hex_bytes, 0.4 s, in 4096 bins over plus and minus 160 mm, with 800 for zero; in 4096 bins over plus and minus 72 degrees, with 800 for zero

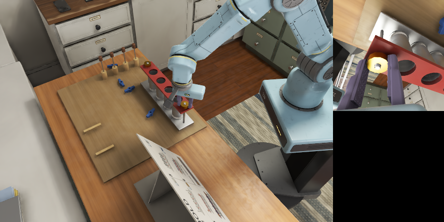R 39 708 637, -1 100 0, -96 -1 28, 28. Camera 1703, -1 76 65, 100 2 0

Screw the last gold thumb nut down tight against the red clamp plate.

7CD8037FE80B80498ABB6
